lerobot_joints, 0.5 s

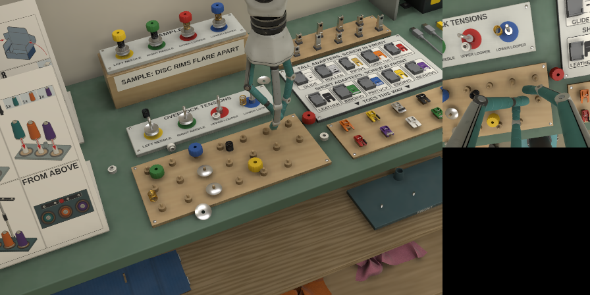R joints 49 128 -85 107 -71 55 6, 161 -631 49, 0 0 -100, -85 53 0, 22, tips 0 19 191, 13 12 205, -14 8 205. Torso joints 351. Base. Camera 368 112 732, -10 -71 -70, -97 22 -9
{"j1.pos": 49.2, "j2.pos": 128.2, "j3.pos": -84.9, "j4.pos": 106.7, "j5.pos": -71.3, "j6.pos": 54.9, "j7.pos": 5.9, "grip.pos": 13, "thumb_x.pos": 0.0, "thumb_y.pos": 18.7, "thumb_z.pos": 191.5, "index_x.pos": 12.8, "index_y.pos": 11.7, "index_z.pos": 204.8, "middle_x.pos": -14.4, "middle_y.pos": 8.1, "middle_z.pos": 205.0, "t1.pos": 350.8, "forward.pos": 0.0, "left.pos": 0.0, "turn_left.pos": 0.0}

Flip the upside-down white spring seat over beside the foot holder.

{"j1.pos": 49.2, "j2.pos": 128.2, "j3.pos": -84.9, "j4.pos": 106.7, "j5.pos": -71.4, "j6.pos": 54.9, "j7.pos": 5.9, "grip.pos": 21, "thumb_x.pos": 0.0, "thumb_y.pos": 61.3, "thumb_z.pos": 185.3, "index_x.pos": -6.7, "index_y.pos": 1.5, "index_z.pos": 203.5, "middle_x.pos": 4.7, "middle_y.pos": -3.3, "middle_z.pos": 204.2, "t1.pos": 350.8, "forward.pos": 0.1, "left.pos": 0.1, "turn_left.pos": 0.0}
